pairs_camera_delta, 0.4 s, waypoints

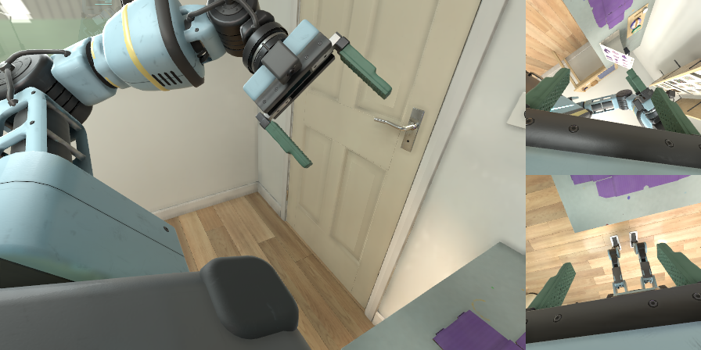R 273 74 154, 0 84 54, 47 48 -75, 110. L 93 -60 314, 62 75 -24, 70 -66 -26, 110. Base. Head 62 32. Camera 552, 0 -84 -54

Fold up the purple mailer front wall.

R: position x=+0 y=+0 z=+0 | L: position x=+35 y=-40 z=-20 rotation rx=-37.7 ry=-12.2 rz=-7.3 | base forward=+0 left=+0 turn_left=+0.0
